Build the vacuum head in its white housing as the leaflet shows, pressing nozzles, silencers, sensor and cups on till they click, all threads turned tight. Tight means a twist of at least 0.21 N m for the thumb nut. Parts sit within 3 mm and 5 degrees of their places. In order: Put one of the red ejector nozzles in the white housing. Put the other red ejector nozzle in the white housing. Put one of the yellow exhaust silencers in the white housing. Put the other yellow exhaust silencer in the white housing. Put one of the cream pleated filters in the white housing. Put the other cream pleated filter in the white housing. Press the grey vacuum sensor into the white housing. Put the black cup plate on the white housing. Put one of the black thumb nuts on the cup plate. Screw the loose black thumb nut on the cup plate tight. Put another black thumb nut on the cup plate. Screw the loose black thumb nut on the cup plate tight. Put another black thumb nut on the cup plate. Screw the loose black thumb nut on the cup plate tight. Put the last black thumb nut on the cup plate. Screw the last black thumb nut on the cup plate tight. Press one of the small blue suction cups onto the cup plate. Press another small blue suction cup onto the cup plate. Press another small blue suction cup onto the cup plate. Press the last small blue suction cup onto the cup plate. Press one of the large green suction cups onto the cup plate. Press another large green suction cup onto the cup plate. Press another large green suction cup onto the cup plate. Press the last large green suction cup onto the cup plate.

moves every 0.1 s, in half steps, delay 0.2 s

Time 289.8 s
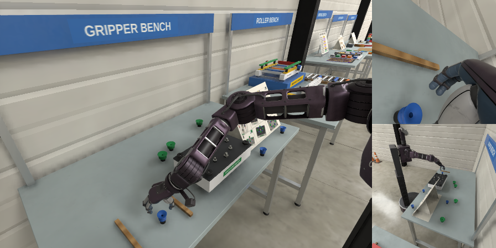C528 R476634360499599513401500488053t513506604i520572605m505572605r492533555l482533550e547562399

hold
R502498497497500501500
R502498497
R503498499500500500500
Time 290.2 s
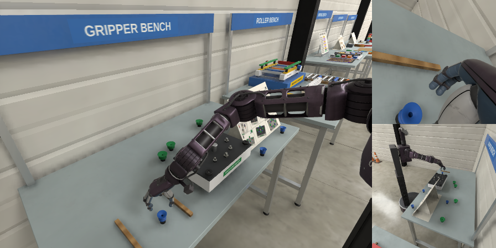C528 R476634362500600501401500489053t513506604i520572605m505572605r492533555l482533550e549563402

R503512499t500506500i500495500m500495500
R501538498
R501556498t500506500i500495500
R501560498t500505500i500495500m500495500
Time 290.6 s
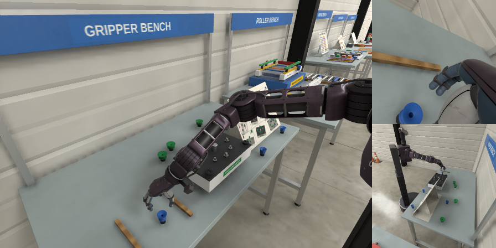C528 R476635362500600500401500489052t513507604i520571605m505571605r492533555l482533550e549563402

R503548499t500504500i500495500
R503532499t500504500i500495500m500496500
R501514498t500504500i500495500m500496500
Ri500495500m500496500
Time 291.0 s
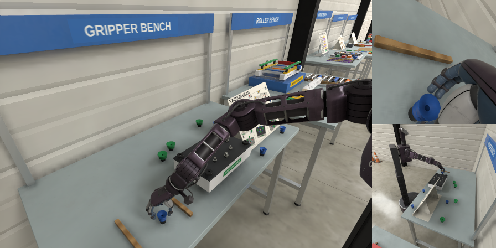C528 R476646362500600500401500489038t513514604i520564605m505565605r492533555l482533550e549570398

Rt500504500i500495500m500496500
Rt500504500i500495500m500496500
Rt500504500i500495500m500496500
Rt500504500i500495500m500496500
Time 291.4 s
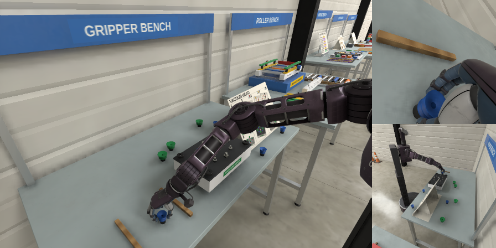C528 R476648362500600500401500489029t513518604i520558605m505560605r492533555l482533550e549571397

Rt500499500i500499500m500496500
Rm500496501
Ri500501500m500498501
R503496499t500509498i500495499m500499499
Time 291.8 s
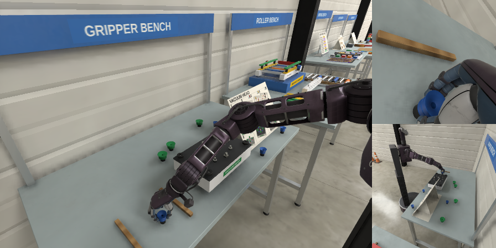C528 R476648362500600500401500489023t513520605i520555606m505556605r492533555l482533550e549571397

R507476504t501516497i499492498m500497498r500500498l500500498
R510452513500502500500t501512498i499494499l501500498
R523436535500506500500t501512498i499493498m500495498r500500497
R535430557500508500500t501512497i499492498m500494498l501501498
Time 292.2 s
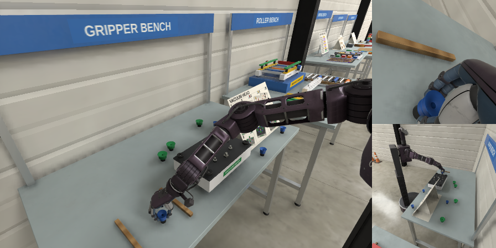C528 R476647362500600500401500489021t512521604i520554605m505555605r492533555l482533550e549570398

R545432572500510500500t501514496i499491497m499493497r500500498
R549438577501512498500t502516495i498491497r500500498l500500498
R550442580501512498500t502516495i498491497m499493497r500500498l500500498
R549442581500512500500r500500498
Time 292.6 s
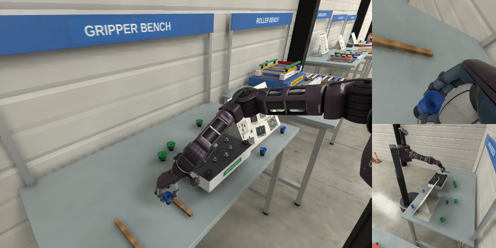C528 R482633373499600500400499494019t512522604i520553605m505554605r492533552l483533547e555562412

R550444583500514500500r500500498l500500498
R551448585499514497500
R553452586499512497500
R554456587501512498500i499491497r500501499l500501499
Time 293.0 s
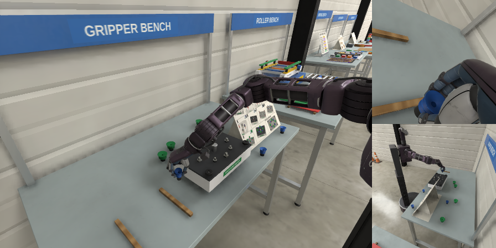C528 R492621390499600501400499504017t513524604i519553605m505553604r492533550l482533545e568555427

R556464588500512500500
R559474588500512500500
R560480589500512500500
R560482589501514498500t501514496r499501499l500501499
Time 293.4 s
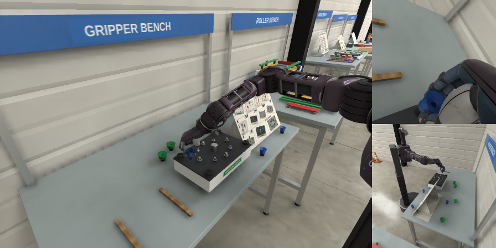C528 R503613408499600500401499512016t513524604i519553605m505553604r492534549l482534544e584550437

R562484590501514498500
R562486590501512498500
R562488590500512500500
R559488588500512500500r500501499e571498503
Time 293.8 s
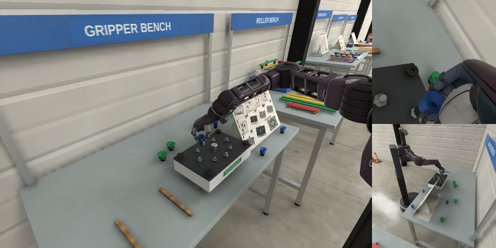C528 R516609427500600501402500522016t513524604i519552605m505553604r491535548l482535543e602548442

R550490575500510500500e557500500
R540492557501508498500e543502498
R524496534501506498500
hold
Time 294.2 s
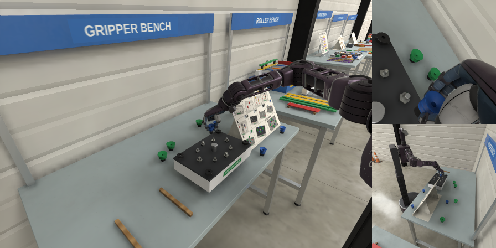C528 R529606447500600500405499530016t512524604i519552605m505553604r491536547l482535542e618547443

hold
hold
hold
hold
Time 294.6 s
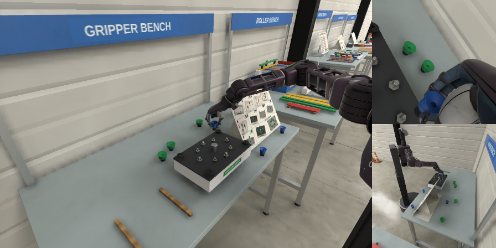C528 R531606450500600500405500532016t512524604i519552605m505553604r491536547l482535542e619547443

hold
R498500496
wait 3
R500522496
R499542494
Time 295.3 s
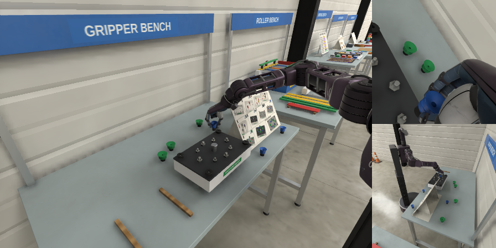C528 R531606449500600501405500532016t512524604i519552605m505553604r491536547l482535542e619547443

R498550496
R499542497
R501530498
R501518498
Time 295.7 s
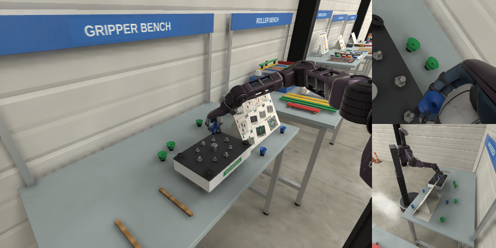C528 R531615449500600500405500532016t512524604i519552605m505553604r491536547l482535542e616548443

R500514496
R500512496
hold
hold
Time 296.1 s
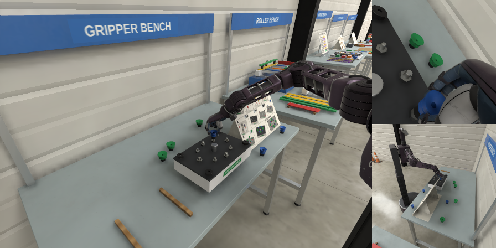C528 R531618449500600501405500532018t512522604i520553605m504554605r491536547l482535542e615548443

hold
R499500497t502526490i498486495m500489495l500500501
R499502497t504534484i497481492m500484492
R501508498t504535484
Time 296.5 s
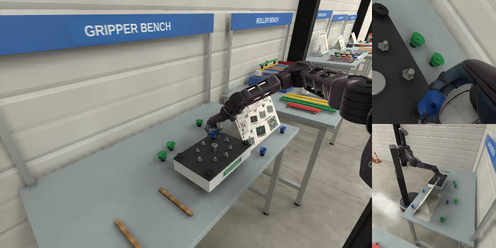C528 R531619449500600501405500532020t512522604i520554605m504554605r491536547l482535542e614548443

R501514498t505536483i497479491m500482491
R501518498
R501522498
R499522497
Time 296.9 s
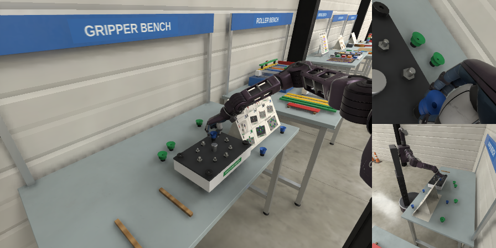C528 R531620449500600501405499532019t511522604i520553605m506554605r491536547l481535543e614548443

Rt507537482i494482493m495483492l500500499
hold
hold
hold
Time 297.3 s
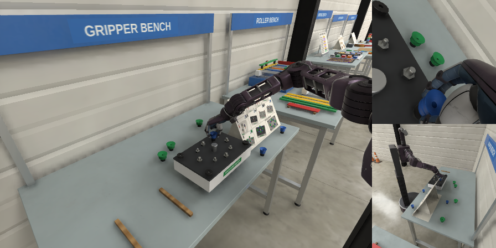C528 R531621449499600501405499532018t509522604i523551605m505554604r491536547l481535543e613548443

hold
hold
R497494498i494484493m503485494
R497486498500500500500
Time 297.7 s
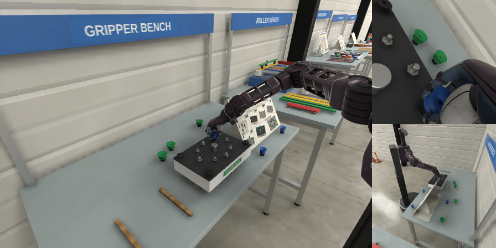C528 R531623449500600501405500532011t509527603i522549604m502551603r491536547l481535542e613549443

R496482500
R497476498t507534483i500478490m498482491
hold
hold
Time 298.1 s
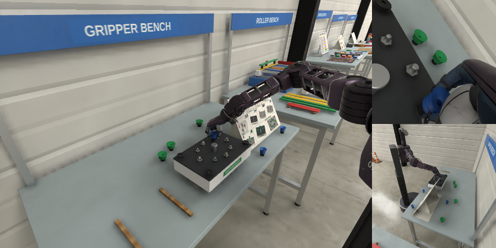C528 R531623449501600500405500532015t510525604i516552606m507552605r491536547l481535542e614548443

Rt507531485i499481492m500487493
Rt506523491i499484494m501493497
hold
Ri501482493m501494497
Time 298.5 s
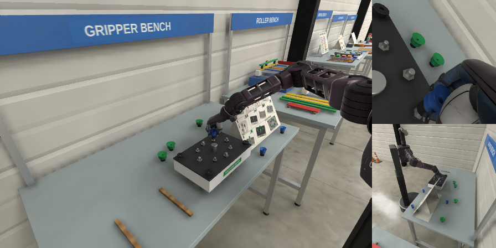C528 R531620449500600501405500532010t509527603i518552605m503548603r491536547l481535542e614548443

R502498497t503521492i498484494m501495497
R502496497503500502500t503518494i497485495m501497498
R503496499509500505500t503515495i497487495m501498499
R503498499510500506500t503514496
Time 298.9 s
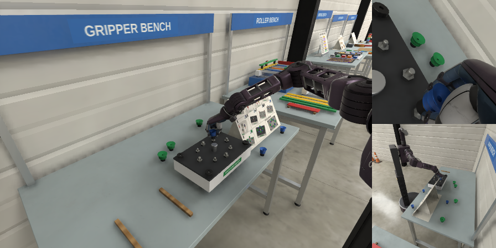C528 R531620449500600500405500532010t511528603i521552606m504548604r491536547l481535542e614548443

R503500499507500507500t503512496i496486495m500498499
R503500499504500505500t503512497i496487496m500499500
R501500498503500502500t503512497i497488496
Rt503511497
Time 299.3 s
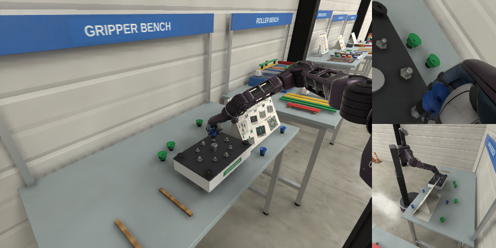C528 R531619450496600507405494532011t510527603i521552606m505549604r491536547l481535542e616548443

Ri498488496
hold
hold
R499502497
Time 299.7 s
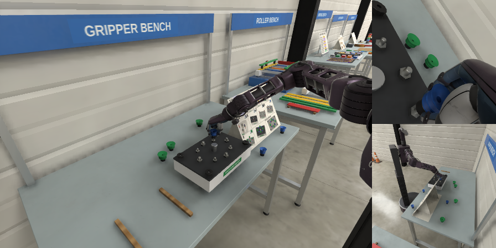C528 R531620450495600508405493532012t511526604i520552606m505549604r491536547l481535542e616548443

R499506497t503511497
R501508498i498489496
R501506498
R499506497
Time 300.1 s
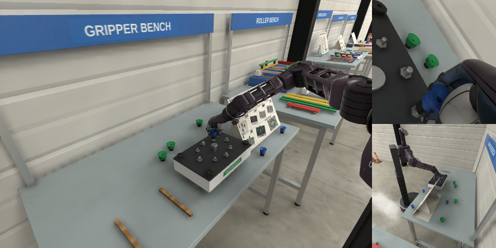C528 R531620450495600507405493532012t511526604i520552606m505549604r491536547l481535542e616548443

R499506497
R499506497
R499504497
R499502497
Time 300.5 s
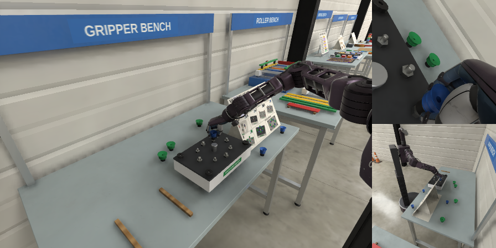C528 R531622450495600507405493532012t511526604i520552606m505549604r491536547l481535542e615548443

hold
hold
Rt501508498i498492498m501500500
R499496497t500503499i499497499m501500500
Rt500499500i500501500m500501500
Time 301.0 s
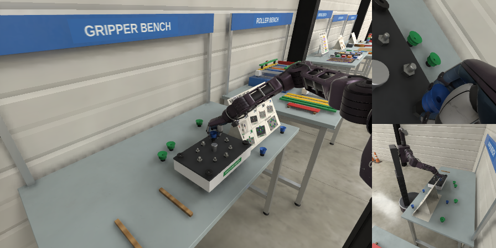C528 R531622450495600508405493532012t511526604i520552606m505549604r491536547l481535542e615548443

R499496497t500497500i500503500m499503500
R499498497495500497500t500495500i500505500m499505500
R499498497491500495500t501483500i500517499m500520500r500499503l501499503
R498500496491500492500i500514499
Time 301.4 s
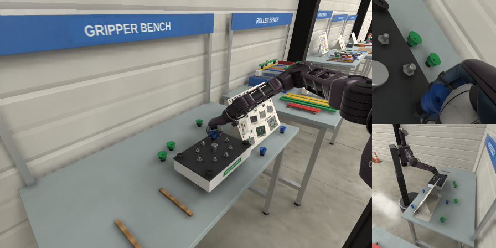C528 R531622450495600508405493532015t511524604i521554606m505550604r491536547l481535542e615548443

R498498496493500493500t501490500i499510499m501513500r500498506l501498505
R499496497495500497500t501498500i499502500r500499503l500499502
R501494498
R501488498r500500502l500500501
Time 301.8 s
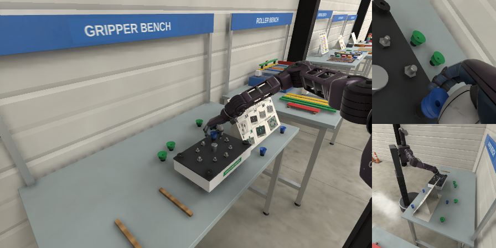C528 R531622449500600501405499532047t512509604i520569605m505568604r492535550l482534545e614548443

R499482497m500500501r500499502
R499472497r500499502
R502466497r500500502l500500501
R500466496l500500501
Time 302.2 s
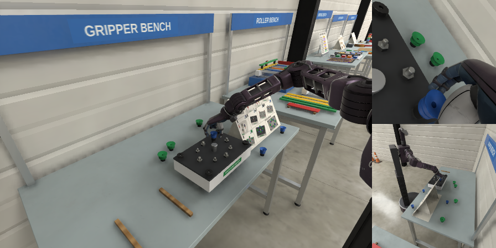C528 R531620449500600500405499532046t512510604i520569605m505569605r492534553l482533547e615548443

R499472497l500500501
R498482499l501500501
Rl501500501
hold
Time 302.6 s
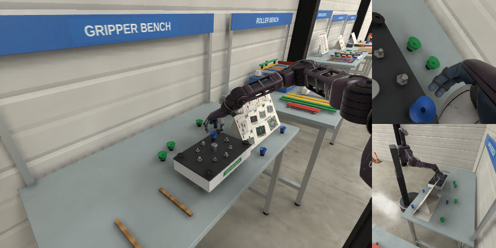C528 R531613449500600500405500532046t512510604i520569605m505569605r492534555l482533549e617547443

Rl500500501
hold
Rt500512500i500488500m500488500
hold
Rt500512500i500488500m500487500
Rt500509500i500494500
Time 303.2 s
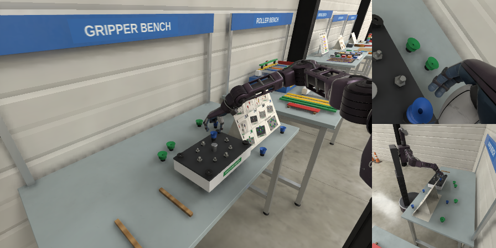C528 R531612449500600500405500532042t512512604i520567606m505567606r492534555l482533550e617547443

Rt500503500i500495500m500495500
Rt500503500
Rt500503499i500496499m500496499
Rt501513496i499492498m499493497r500500498l500500498
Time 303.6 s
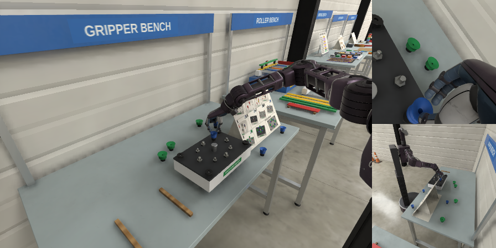C528 R531612449500600500405500532017t512525605i520555606m505554606r492534555l482533550e617547443

R502504497t500501500i500499500m500500499r500500501l501500500
R502510497i500502501m500502501r500500501
R501514498i501504501l500500501
R499514497
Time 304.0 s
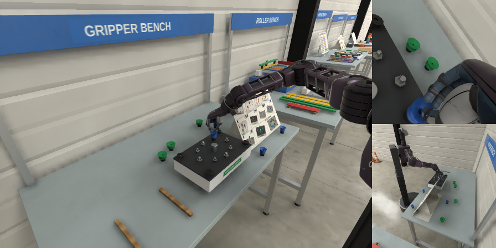C528 R531613449500600500405500532003t513532602i519548604m505548604r492534554l482533549e617547443

R501518498m500501500
R500522500499500497500
R500524500t500498501
R500526500i500502501m500502501
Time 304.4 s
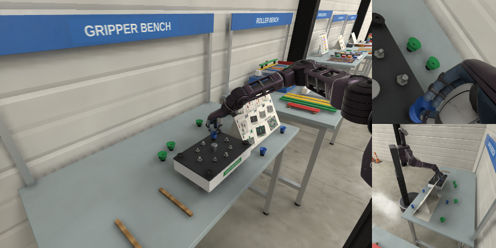C528 R531614449499600500405499532011t512528604i520551605m505551605r492534556l482533550e617547443

hold
Rt501497501i501503501
hold
Rt501496501
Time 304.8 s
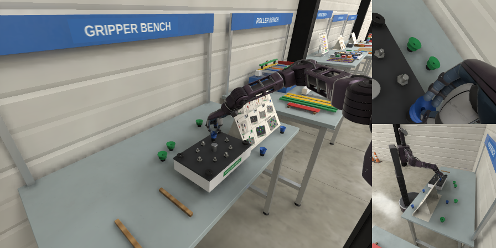C528 R531614449499600500405499532011t512528604i519551605m505551605r492534556l482533550e616547443

hold
R500522500t501489501i501511500m501509501
R500500500t501475501i502525500m501524501
R504474500501502498500t502469500i502531499m501530500
R522460502500514500500t501476499i500522499m500528499
R548462499500526500500t499495499i499503500m499506499
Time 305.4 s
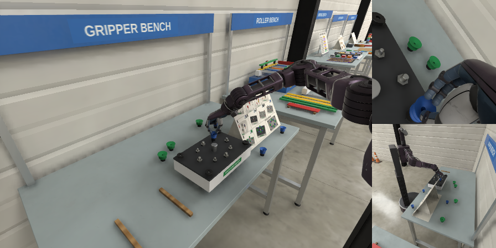C528 R531614449500600500405500532024t513522605i520559605m506557605r492534556l482533550e616547443

R564480499500534500500t499505500i498494501m499495500
R566498500500538500500i499493501m500491501
R564512502500540500500t500504500e546500493
R564518502500540500500m500497500e540504492
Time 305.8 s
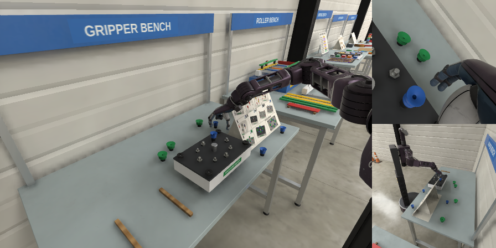C528 R541608450500600500413500549059t513504604i520575605m505576605r492534556l482533550e628545442

R566518503500540500500e539502491
R567520501501538498500e539502491
R567520501501538498500
R564522502500540500500
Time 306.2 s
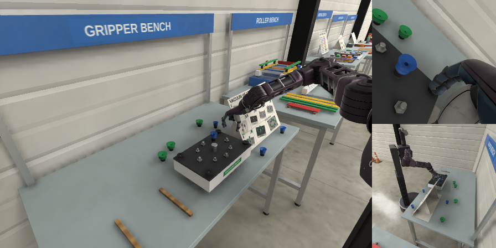C528 R553611451499600500428500570054t513506604i520573605m505572605r492534556l482533550e634545441

R563524504498540499500
R561526504498538499500
R556530504501538498500e520512494
R553534502501540498500e511512497
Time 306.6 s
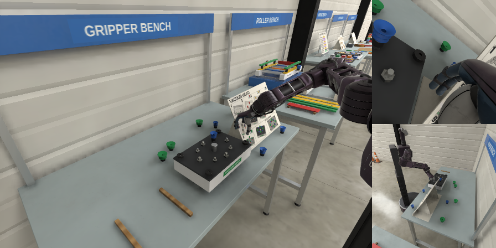C528 R567615452499600500451500587053t513506604i520573605m505572605r492534556l482533550e642545438

R550536503500540500500e497500501
R548538502500538500500e482484506
R548540502501538498500e470478510
R548542502499540497500e469480512
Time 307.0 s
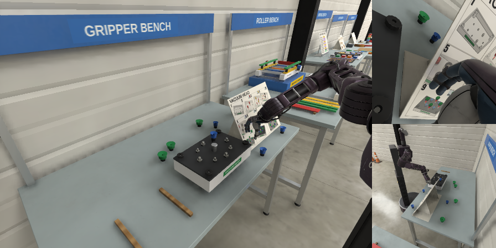C528 R579622453499600500477500597053t513506604i520573605m505572605r492534556l482533550e644546437

R546542502498540499500e465486511
R546540502500538500500e460488511
R539534501501532498500e463490510
R531526500501524498500e470496507
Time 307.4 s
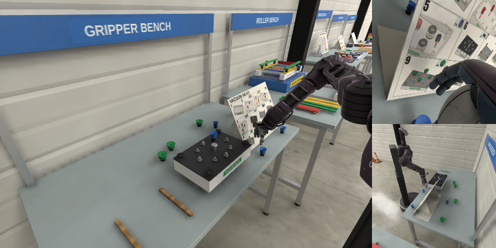C528 R589631454500600500505500600053t513506604i520573605m505572605r492534556l482533550e638543439

R515514498500514500500e483498504
Re492496502
hold
hold
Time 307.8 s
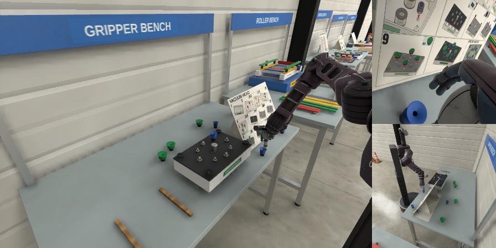C528 R595637454500600500523500597053t513506604i520573605m505572605r492534556l482533550e632541441

hold
hold
R501520498t500505500i500495500m500495500
R501542498e457514509
R500550500t500505500i500495500m500495500e443520509
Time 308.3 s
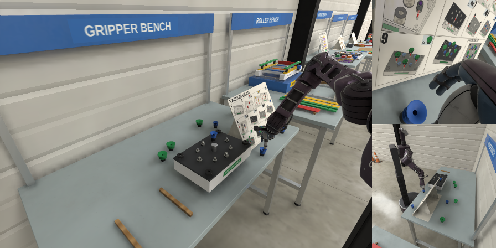C528 R595637454500600500523500597053t513506604i520572605m505572605r492534556l482533550e631542441

R498542499t500505500i500495500m500495500e449518506
R499528497i500495500m500495500e463514503
R502516497t500504500i500495500m500495500
Rt500504500i500495500m500495500
